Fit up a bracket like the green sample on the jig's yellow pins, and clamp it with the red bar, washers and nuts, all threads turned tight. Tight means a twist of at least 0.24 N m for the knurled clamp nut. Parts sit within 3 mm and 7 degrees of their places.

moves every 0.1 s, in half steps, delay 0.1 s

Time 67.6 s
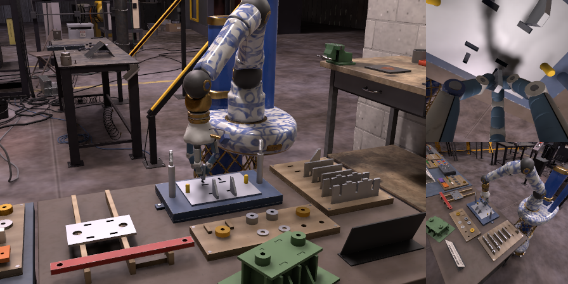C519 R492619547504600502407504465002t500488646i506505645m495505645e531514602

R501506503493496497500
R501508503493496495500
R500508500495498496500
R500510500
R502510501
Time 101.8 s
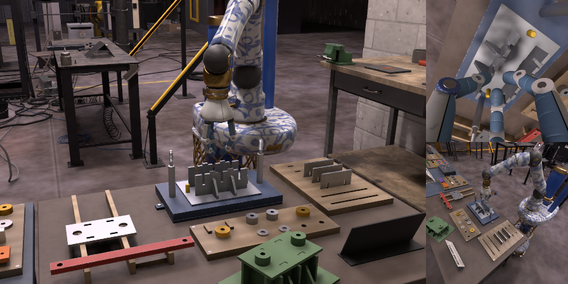C519 R503601546499600501537501407019t500482647i515509647m485509646e528503615

R587486551501500498500
R597498549
R601500544501502498500
R603500538
R605500533
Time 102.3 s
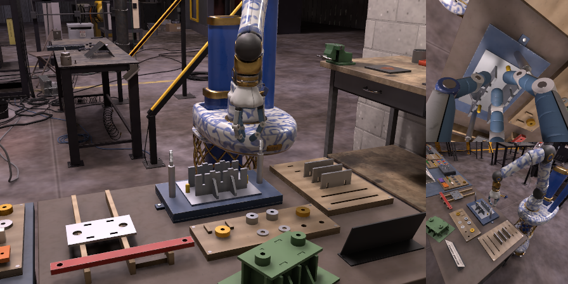C519 R526597559499600500537500407020t500482647i516509647m485509646e535495629

R608500527
R607500523
R609500519
R608500517499500497500
R607506514
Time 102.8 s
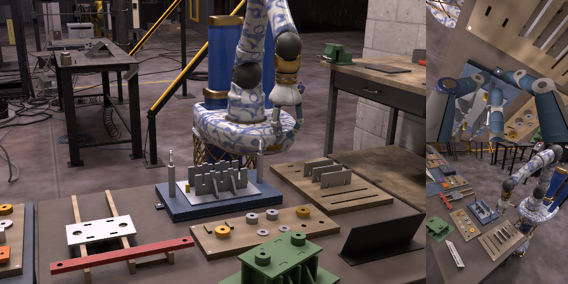C519 R554597566499600500536500407020t500482647i516509647m485509646e541494635

R605516513
R591538510e545516480
R572556508
R543556505499502497500
R516542502
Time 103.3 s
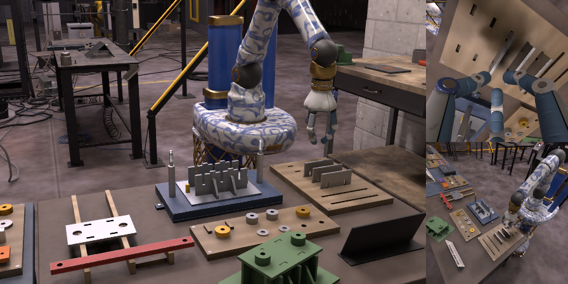C519 R579604569500600500536500407020t500482647i516509647m485509646e551497631

R502522501
R500508500500500500500
hold
hold
R498508499
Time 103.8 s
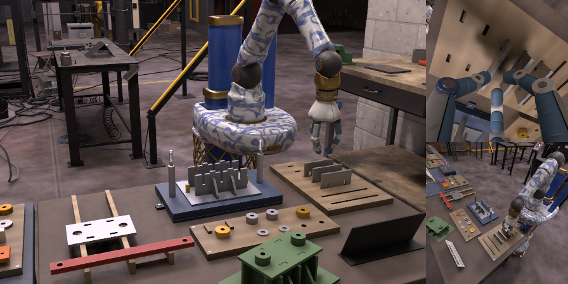C519 R582610570500600500535500406020t500482647i516509647m485509646e554499629

R498522499
R498534499
R500540500t500503500i497499500m502499500
R499536502t500505500i495497500m504498500
R499528502t500505500
